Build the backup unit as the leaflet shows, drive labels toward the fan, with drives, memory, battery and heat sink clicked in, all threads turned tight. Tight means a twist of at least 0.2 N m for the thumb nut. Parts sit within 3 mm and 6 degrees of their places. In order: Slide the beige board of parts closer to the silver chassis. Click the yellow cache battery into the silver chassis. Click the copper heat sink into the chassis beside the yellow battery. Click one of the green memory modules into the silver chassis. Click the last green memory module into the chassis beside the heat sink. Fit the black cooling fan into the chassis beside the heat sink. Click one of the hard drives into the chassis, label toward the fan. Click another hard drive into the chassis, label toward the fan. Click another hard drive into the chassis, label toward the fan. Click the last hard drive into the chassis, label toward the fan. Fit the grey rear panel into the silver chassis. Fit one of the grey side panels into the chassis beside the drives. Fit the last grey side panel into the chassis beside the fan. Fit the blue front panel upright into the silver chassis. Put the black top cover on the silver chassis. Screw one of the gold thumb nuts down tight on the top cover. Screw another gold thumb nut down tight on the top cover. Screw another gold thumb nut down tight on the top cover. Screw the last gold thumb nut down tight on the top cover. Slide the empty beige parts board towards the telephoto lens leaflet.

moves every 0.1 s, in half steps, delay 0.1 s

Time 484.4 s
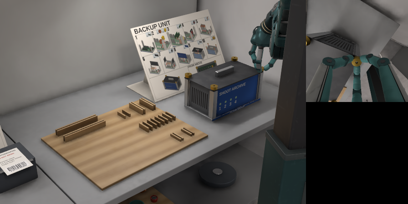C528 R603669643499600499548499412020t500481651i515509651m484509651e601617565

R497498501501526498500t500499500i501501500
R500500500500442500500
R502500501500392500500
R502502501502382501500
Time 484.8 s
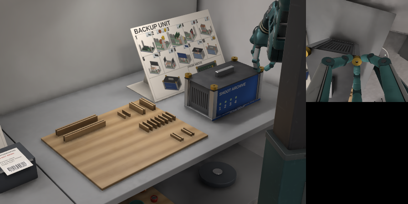C528 R603669643500600499546499411024t500479651i517510651m483510651e599618563

R500500500501380503500
R500500500499380502500t500498501i500500501m498501501
R499498502499380502500t500501500i498499500m502499499
R497498501499396502500t500508497i490494495m511494495
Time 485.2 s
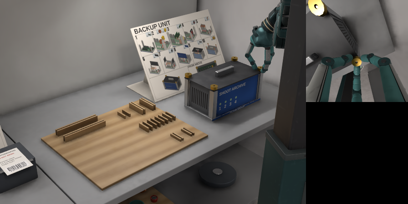C528 R603669643501600500597499474025t500478652i517510651m482510652e604611573

R498498499499472502500t500515493i482490490m519489490
R500500500500558500500t500515493i482489489m520489489
R499498497500608500500
R498498499500620500500
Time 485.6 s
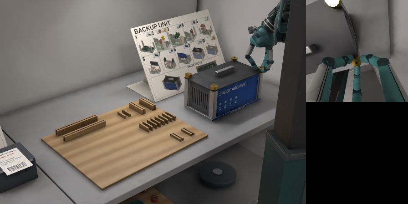C528 R603669643501600500597499477020t500481651i515509650m484509651e605608577

R498498499500620500500
R498498499500620500500t500510496i487493493m514492493
R498498499501620498500t500503499i495497498m505497498
R498498499503610499500t500499500i501500500m500500499
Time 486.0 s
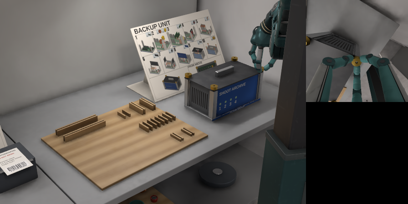C528 R603669643500600499548499412020t500481651i515509651m484509651e601617565

R499498502503572499500t500499500i501501500m499500500
R499500502501530498500
hold
hold
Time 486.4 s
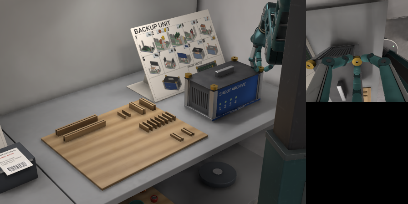C528 R603669643500600500507500400024t500479651i518510651m483510651e597619561

R501500498500454500500m501500499
R501500498500408500500i498499499
R502500501500382500500
R502500501500380500500t500501499
